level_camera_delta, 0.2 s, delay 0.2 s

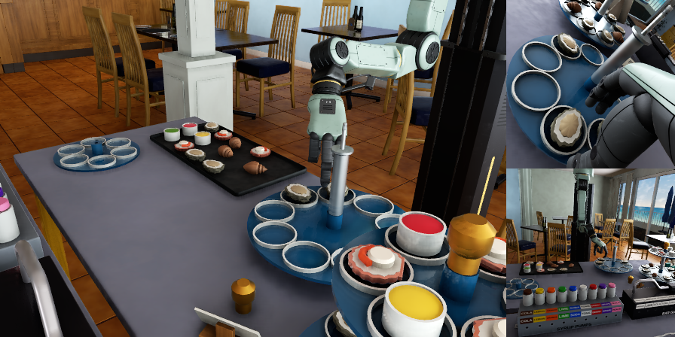R 176 409 865, 0 100 -1, -15 -1 -99, 78, tips 19 7 149, 31 104 150, 8 104 150, -13 48 78. Base. Camera 517, 1 43 90, 100 -1 0

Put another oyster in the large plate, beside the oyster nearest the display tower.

R463496528501533500501t500500500i500499500m500500500r500500501 B500500500
